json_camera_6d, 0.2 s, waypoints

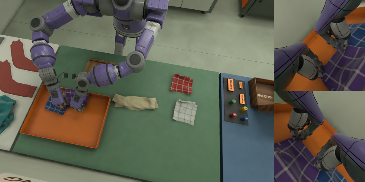R -443 75 960, -1 37 93, 18 91 -36, 0, tips 16 37 125, 20 53 126, 4 53 125, -12 47 122. L -351 91 954, -2 38 92, 53 -78 33, 0, tips 16 -38 125, 22 -52 126, 4 -52 126, -13 -47 121. Base. Camera 971, 2 -38 -93
{"right": {"position": [-0.443, 0.075, 0.960], "rotation": [0.984, -0.159, 0.079, 0.177, 0.915, -0.363], "gripper": 0.000, "thumb": [0.016, 0.037, 0.125], "index": [0.020, 0.053, 0.126], "middle": [0.004, 0.053, 0.125], "ring": [-0.012, 0.047, 0.122]}, "left": {"position": [-0.351, 0.091, 0.954], "rotation": [-0.850, -0.493, 0.186, 0.527, -0.783, 0.332], "gripper": 0.000, "thumb": [0.016, -0.038, 0.125], "index": [0.022, -0.052, 0.126], "middle": [0.004, -0.052, 0.126], "ring": [-0.013, -0.047, 0.121]}, "base": [0.000, 0.000, 0.000]}

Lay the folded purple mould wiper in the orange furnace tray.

{"right": {"position": [-0.445, 0.091, 0.963], "rotation": [0.984, -0.158, 0.080, 0.176, 0.914, -0.365], "gripper": 0.000, "thumb": [0.016, 0.052, 0.120], "index": [0.020, 0.042, 0.122], "middle": [0.004, 0.049, 0.123], "ring": [-0.012, 0.047, 0.122]}, "left": {"position": [-0.354, 0.107, 0.957], "rotation": [-0.850, -0.493, 0.186, 0.527, -0.781, 0.335], "gripper": 0.000, "thumb": [0.017, -0.052, 0.120], "index": [0.021, -0.042, 0.122], "middle": [0.004, -0.047, 0.123], "ring": [-0.013, -0.047, 0.121]}, "base": [0.000, 0.000, 0.000]}
